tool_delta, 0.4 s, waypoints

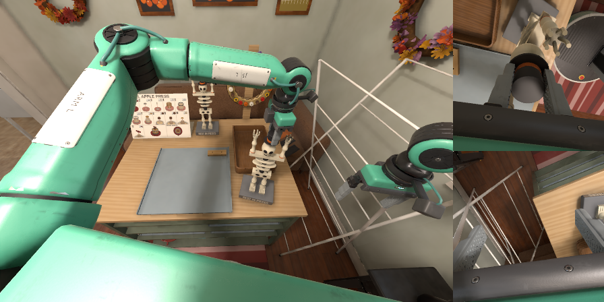R 379 401 188, 0 100 0, -98 0 19, 110. L 163 359 397, -1 100 1, 9 1 -100, 34. Base. Head 11 47. Camera 746, 0 73 68, 100 0 0

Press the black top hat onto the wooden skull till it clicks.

R499500500 L500500510499500501489 B500500500 E500500
